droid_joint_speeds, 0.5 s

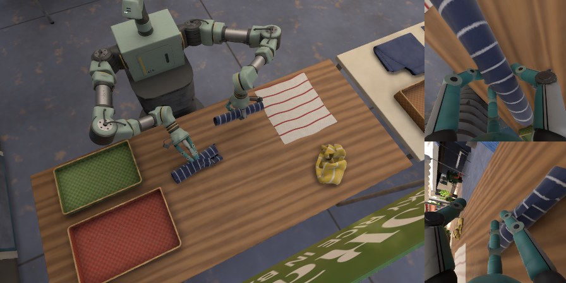R joints 98 19 -122 126 43 -98 -33, 559 -16 102, 88 22 -42, -41 -10 -91, 49, tips 0 -64 147, 12 12 155, -15 8 155. L joints 105 55 -95 115 -118 111 24, 445 275 136, 3 0 -100, 100 0 3, 45, tips 0 39 148, 19 -18 145, -19 -18 144. Torso joints 257. Base. Camera 927 -88 1203, -34 16 -93, 41 91 1

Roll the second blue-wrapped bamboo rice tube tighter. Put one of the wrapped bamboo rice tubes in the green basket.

[0.01, 0.01, -0.01, 0.10, 0.05, -0.13, 0.09, 0.65, 0.000, 0.000, 0.000, 0.000, 0.000, 0.000, 0.000, 0.000, 0.000, 0.00, 0.00, 0.00, 0.00, 0.00, 0.00, 0.00, 0.78, 0.000, 0.000, 0.000, 0.000, 0.000, 0.000, 0.000, 0.000, 0.000, -0.001, 0.000, 0.000, 0.000]
